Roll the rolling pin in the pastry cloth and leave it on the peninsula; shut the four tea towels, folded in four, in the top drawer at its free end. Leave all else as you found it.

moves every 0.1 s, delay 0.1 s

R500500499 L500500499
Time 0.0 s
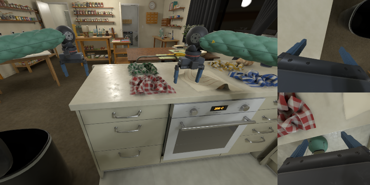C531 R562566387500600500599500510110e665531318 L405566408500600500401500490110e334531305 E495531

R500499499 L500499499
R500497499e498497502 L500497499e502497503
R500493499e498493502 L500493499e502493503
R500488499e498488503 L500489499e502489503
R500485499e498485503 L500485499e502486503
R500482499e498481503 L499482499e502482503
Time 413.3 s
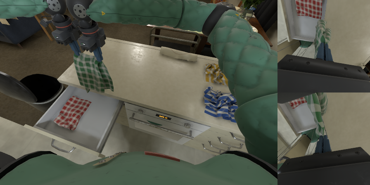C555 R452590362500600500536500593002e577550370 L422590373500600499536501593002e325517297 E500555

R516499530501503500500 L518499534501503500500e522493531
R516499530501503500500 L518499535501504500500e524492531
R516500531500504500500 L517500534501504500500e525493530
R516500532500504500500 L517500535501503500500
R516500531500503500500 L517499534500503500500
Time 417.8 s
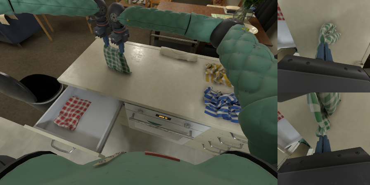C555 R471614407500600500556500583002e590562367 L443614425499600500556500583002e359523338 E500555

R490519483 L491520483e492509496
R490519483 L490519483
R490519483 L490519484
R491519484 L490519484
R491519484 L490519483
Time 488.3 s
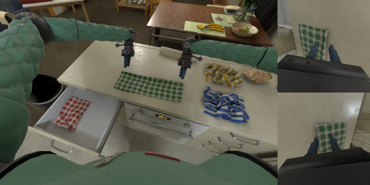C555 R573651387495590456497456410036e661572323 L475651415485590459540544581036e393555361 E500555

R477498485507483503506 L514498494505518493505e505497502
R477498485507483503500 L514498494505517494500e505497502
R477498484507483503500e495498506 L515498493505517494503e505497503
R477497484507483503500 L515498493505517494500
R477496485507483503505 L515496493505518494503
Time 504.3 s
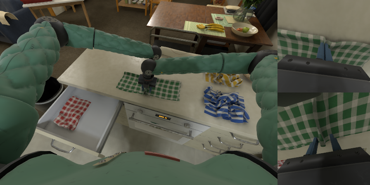C555 R512661365500600500596500472040e633582344 L521661396501600500596499472002e408561365 E500555

R499507499
hold
hold
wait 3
R500501500
hold
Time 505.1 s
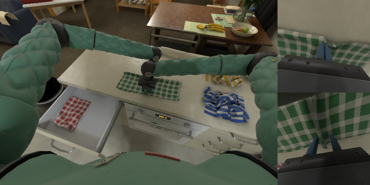C555 R512664366500600500596501472040e633583345 L522662396501600500596499472002e408562365 E500555

hold
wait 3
R499502499 L499502500
R499503498 L499499500
hold
hold
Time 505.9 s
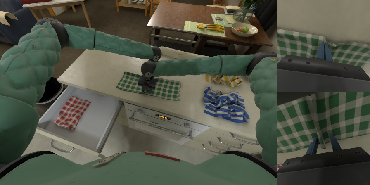C555 R512665366500600500596501472040e633584344 L522661396501600500596499472002e408561365 E500555

R499500499
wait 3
R499502499
hold
R499502499
R499502499500500500490
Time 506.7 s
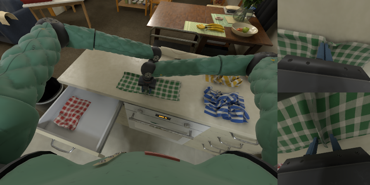C555 R512665366500600500596500472040e632584344 L522661396501600500596499472002e408561365 E500555

R499503499500500500490
R499502499500500500490
hold
R500502499500500500497
hold
R499502499500500500497
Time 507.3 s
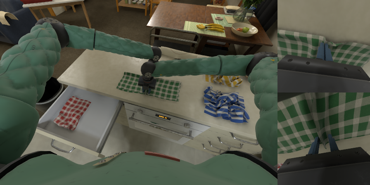C555 R512665366500600500596500472030e632584344 L522661396501600500596499472002e408561365 E500555

R499502499500500500497
hold
hold
R499502499500500499490
hold
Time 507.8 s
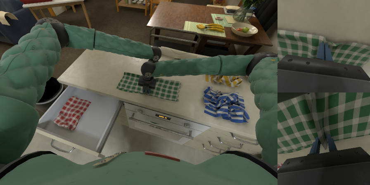C555 R512665366499600500596501472025e633584344 L522661396501600500596499472002e408561365 E500555

R499502499500500500497
hold
R500502498500500500494
R500502499500500500494
hold
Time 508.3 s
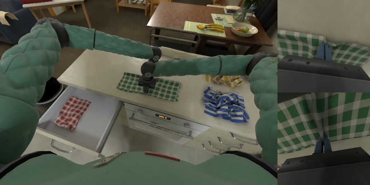C555 R512665366500600500596500472005e632584344 L522661396501600500596499472002e408561365 E500555

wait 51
R499500498 L499500499
R500498498 L499499499
R500496498 L499498500
R499494499 L499496499
R499490499 L499491499
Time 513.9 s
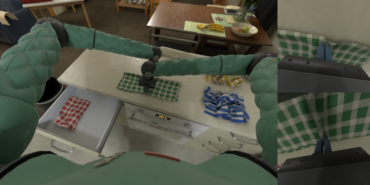C555 R512664365500600500596500472005e633583344 L521661396501600500596499472002e407561365 E500555

R499485499 L499485499e501490501
R499482499 L499482499
R499482498 L499481498
R499482498 L499482499
R499484499 L500483500
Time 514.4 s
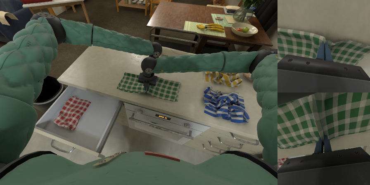C555 R512657365500600500596500472005e634580345 L521654396501600500596500472002e406556365 E500555

R499490500 L499489499
hold
hold
hold
R499500498
hold
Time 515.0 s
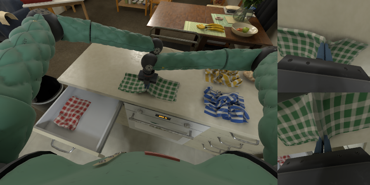C555 R512652365500600500596500472005e634578345 L521649396501600500596499472002e406554365 E500555

R499500498
R499500498
hold
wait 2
R499491499 L499491499
R499482499 L499482499
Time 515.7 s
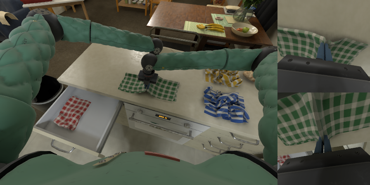C555 R512652365500600500596500472005e634578345 L521649396501600500596499472002e406554365 E500555

R499478499 L499477499
R499479498 L499478499e500487501
R499479499 L499479499
R499479500 L500479499
R499478499 L500478499
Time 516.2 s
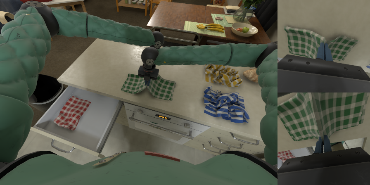C555 R512641365500600500596500472005e635573346 L521638396501600500596499472002e404548364 E500555

R499478499 L499478499
R499479499 L499479499
R499479499500500499500 L499478499
R499478499 L499478499500500501500e503487500
R499478499e499485503 L499478499e503488500
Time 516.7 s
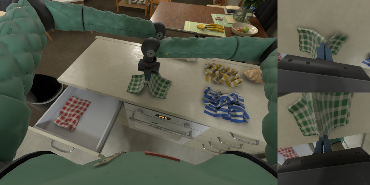C555 R512629365500600500596500472005e635566347 L521626396501600500596499472002e403540364 E500555

R499479499 L499478498e500488499
R499478499 L499478499
R499479498 L499479499
R499477499 L499478499
R499478499 L499478499
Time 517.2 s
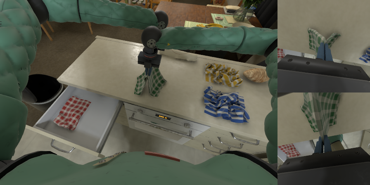C555 R512618365500600500596500472005e635560347 L522615396500600500596500472002e403535363 E500555

R499480499500499500500 L498479499
R496484498500496500500 L492484498500496500500e496492498
R494488496500492500500 L486488497500492500500e489492496
R492491495500491499500 L482491497500490500500e486494495
R492492495500490499500 L482492497500490500500e486496495
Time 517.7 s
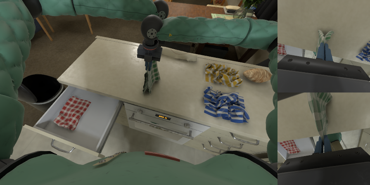C555 R511609365500600500597500478005e634556348 L519606395500600500597500478002e399530362 E500555

R493492495500490500500 L482491498500490500500e486496495
R494492495500490500500 L483491497500490500500e487496495
R494491495500491500500 L483491496500491500500e485496494
R493492496500491500500 L484492497500491500500
R495495497500494500500 L490495498499494500500
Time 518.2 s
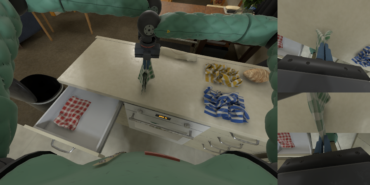C555 R508604362501600500600499495005e632553350 L510601394500600500600500495002e391526358 E500555

L496499499
R500500499
hold
hold
L499500498501500500500
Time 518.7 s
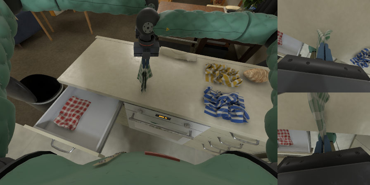C555 R507603362501600500600499501005e631552351 L508600394500600499600500501002e389526357 E500555

hold
hold
hold
hold
hold
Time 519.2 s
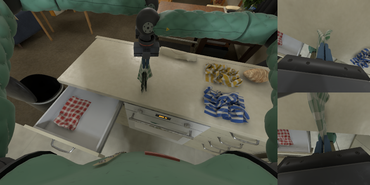C555 R507603362501600500600499500005e631552351 L508600394500600500600500501002e389526357 E500555

hold
hold
hold
hold
hold
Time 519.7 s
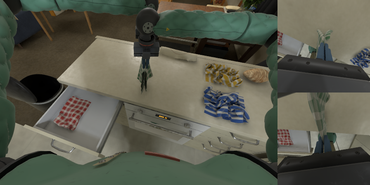C555 R507603362501600500600499500005e631552351 L508600394500600500600500501002e389526357 E500555

hold
hold
hold
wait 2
R491500496500494500500 L485500494500494500500
R482500493500489500500 L470500490500489500500
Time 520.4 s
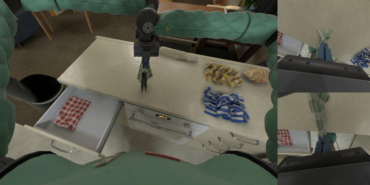C555 R505603362500600500600500503005e629552351 L505600393499600500600501504002e386526356 E500555

R477499492500487500500 L462499488500487499500e468498485
R477499492500487500500 L462499487500486500500
R478499492500486500500 L464498487500486500500
R479500492500486500500 L464500487500487500500
R479500492500486500500e480498510 L464500488500487500500e468500481
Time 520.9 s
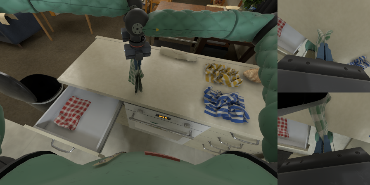C555 R495602358500600500596500528005e619552357 L487599387501600500596499527002e369525347 E500555

R479500492500487501500 L464500488500486501500e471498481
R479499492501487501500 L465499488500486501500e473499481
R479499491501486500500 L465499487500486500500e471503479
R480499492500487500500 L465498488500487500500e471503478
R479500492500487500500 L465500487500487500500e472502477
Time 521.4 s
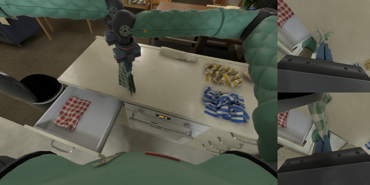C555 R484602354500600500586500550005e608551362 L468599381500600501586499550002e353525335 E500555

R478500493500487500500 L466501486500487500500
R476501493500486500500 L466501483500487500500
R474502493500486501500 L465502482500486501500
R474502493500487501500 L465502482499486501500e473504472
R475502493500487500500 L466502482499487500500e475504471
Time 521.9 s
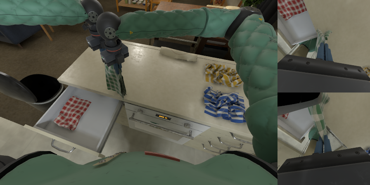C555 R471602351500600500572500570005e595552366 L450599373500600501571499570002e337527319 E500555

R475502493500487500500 L466501482500487500500e475505469
R474502493500487500500 L466502481500487500500e474507467
R475502493501487500500 L466502482500487500500
R475502493501486501500 L465502482500487501500
R475502494500486501500 L465502481500486501500
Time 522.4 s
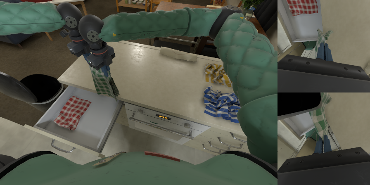C555 R458603348500600501555499584005e583552369 L433600365501600501555499584002e326529305 E500555

R474502493500487500500 L466502482500486500500
R474502493500487500500 L466502482500487500500
R474502493500487500500 L465502482500487500500e481510460
R477503494500488500500 L468503483500487500500e485508463
R486511495501492501500 L480511489
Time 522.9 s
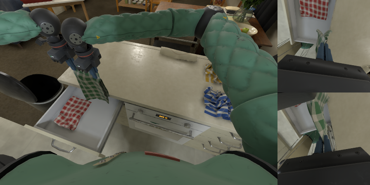C555 R444604345500600500533500594005e569553371 L415602356501600501533499594002e315536283 E500555

R496521498 L495520495499497501500
R502525500 L502525499
R502525500500500500500 L502526500
R501526499 L500526499
R500526498 L500525498
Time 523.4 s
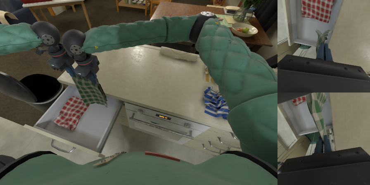C555 R442615345500600500529500596005e564558371 L411612354500600500528500596002e313539278 E500555

R501525498 L501525498
R502524500 L502524500e502505507
R503522504 L503521504e504503510
R504519507 L504519507e505500513
R505519509 L505519509
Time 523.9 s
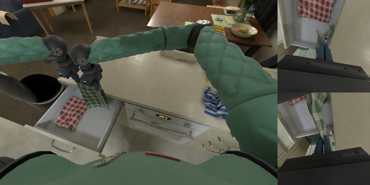C555 R442627346500600500529500596005e565564370 L412624356500600500528500596002e314541281 E500555

R504515510 L505516510
R504519509 L505519509
R504518509 L504517509
R505518509 L504517509
R504517509 L504517509
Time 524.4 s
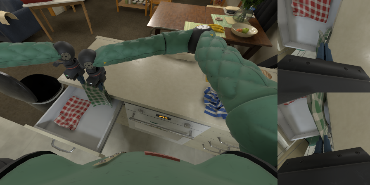C555 R444637352500600500529500596005e567569369 L413634361500600500528500596002e316544288 E500555

R503510505 L503511505
L502504501
hold
hold
hold
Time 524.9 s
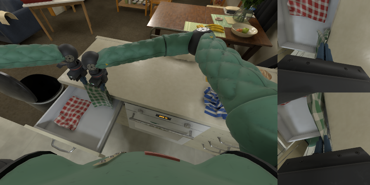C555 R444641354500600500529500596005e568571369 L414638363500600500528500596002e318546292 E500555

L501500499
R502501500 L502500499
R503501500 L503499499
hold
R502500500
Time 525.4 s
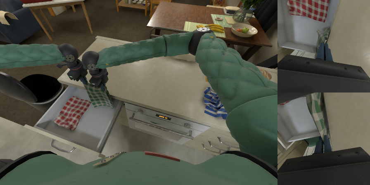C555 R445641354500600500529500596005e569572369 L415638363500600500528500596002e318545292 E500555

hold
R501500499
hold
hold
hold
hold
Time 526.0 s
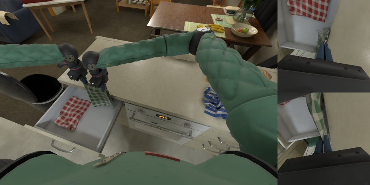C555 R445641354500600500529500596005e569571369 L415638363500600500528500596002e318545292 E500555

hold
R501501499 L501501499
R501505500 L501506500
R502510500 L502511501
R502513501 L502513502
R502513501499500500500 L502512502501501500500e503502506
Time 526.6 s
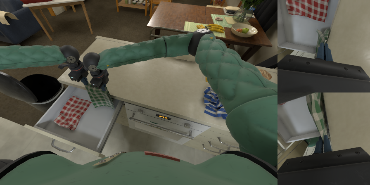C555 R445644354500600500528500596005e569573369 L415641364500600500528500596002e318546293 E500555

R501511498 L501511499e502501504
R500509496500500500500 L500509496
R499508494 L499508495
R499509494 L499509494
R498508490 L498508490
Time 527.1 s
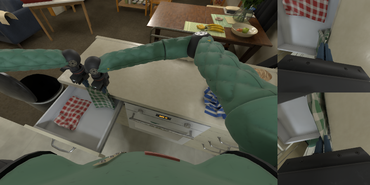C555 R445648353500600500529500596005e568575368 L414645363500600501529499596002e319547294 E500555

R497507486 L497507486
R496507483 L496506484
R496507483 L496506483
R496506484 L496507483
R496506484 L496507484
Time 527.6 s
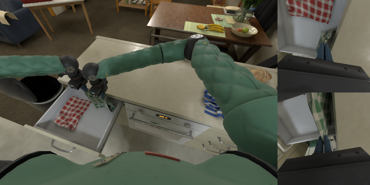C555 R443652346500600500529500596005e565578368 L412649356500600501529499596002e317549289 E500555

R496507484 L496507484
R496508483 L496507484
R496511482 L496510483e496501491
R495514482 L496514482
R495515483 L495516482
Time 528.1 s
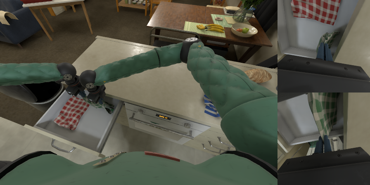C555 R440657338500600500529500596005e561582367 L410654348500600501529499596002e314551283 E500555

R495516483 L495517482
R496517482 L495517482
R496517482 L495516482
R495515483 L496515482
R495516481 L496516481
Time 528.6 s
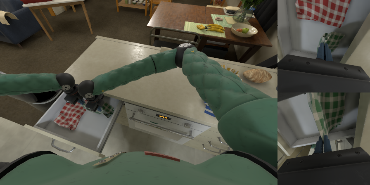C555 R437665329500600500529500596005e556588365 L407662339500600501529499596002e312554277 E500555

R495516482 L496516482
R496515483e491515495 L495516483
R498509489 L497510489
R500504495
hold
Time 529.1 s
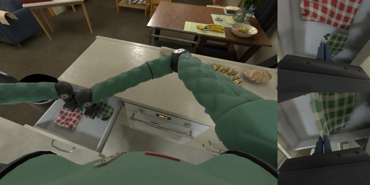C555 R435671322500600500529500596005e552594363 L405669332500600501529499596002e311556272 E500555

hold
hold
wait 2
R501502498 L501501498
R499508492 L499507492
R496514485 L497513486499499500500e498507492
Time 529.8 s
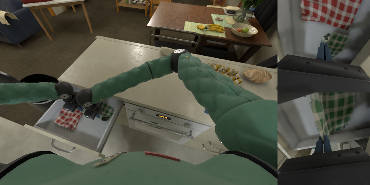C555 R435672322500600500529500596005e551594363 L405669332500600501529499596002e311556272 E500555

R495517482 L495517482
R495517482 L495517481
R496518483 L495517482
R496517482 L496517482
R495517482 L496517482
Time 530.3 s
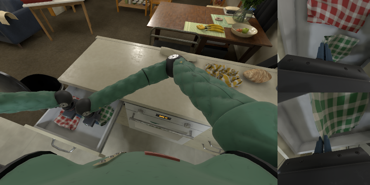C555 R432681313500600500529500596005e546600361 L402678323500600500528500596002e310560267 E500555

R495517482 L496516482
R495518482 L495517482
R495516484e491515492 L495516483e498507490
R497511489 L497511489e499507492
hold
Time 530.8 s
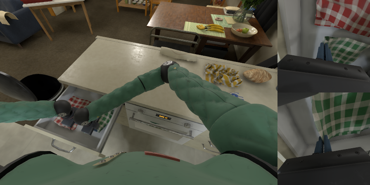C555 R430689305500600500529500596005e541607357 L399686314500600500528500596002e309562263 E500555

L502500499
R502500499
L501500499
R500501498 L500501498
R500503497 L500503497
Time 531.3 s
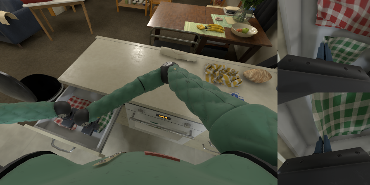C555 R429690305500600500529500596005e540608356 L399687314500600500528500596002e309563262 E500555

R500505495 L500504496
R500505495 L500504495
R499504495 L499504495
R499504495 L499505495
R500504495 L499505495
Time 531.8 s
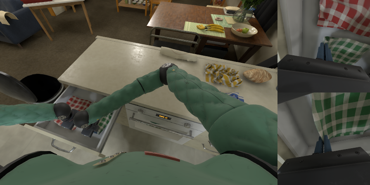C555 R429692303500600500529500596005e539609356 L399688312500600500528500596002e308563261 E500555

R500505495 L500505495
R500505496 L500504495
R499504496 L499504495
R499504495 L499504495
R500504495 L500505495
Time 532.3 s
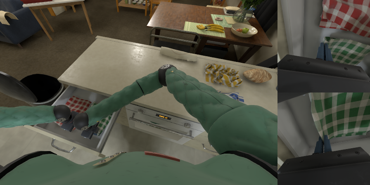C555 R428694301500600500529500596005e538610354 L398691310500600500528500596002e308564261 E500555

R500505496 L500505496
R500506497 L500506496
R500506497 L500506497
R501506497 L500506497
R500506497 L500505497
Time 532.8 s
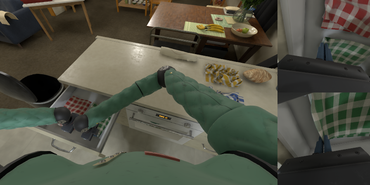C555 R428696299500600500529500596005e537612354 L398693309500600500528500596002e309565261 E500555

R500506497 L500505496
R500505496 L500505497
R501504497 L501504498
hold
hold
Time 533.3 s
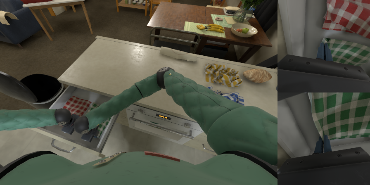C555 R428699298500600500528500596005e536613353 L397696308500600500528500596002e309565261 E500555

hold
L501500499500500500510
R500500500500500501510 L500501499500500500512
hold
R500500500501500500517 L501500499500500500508
L501500499
R500499499
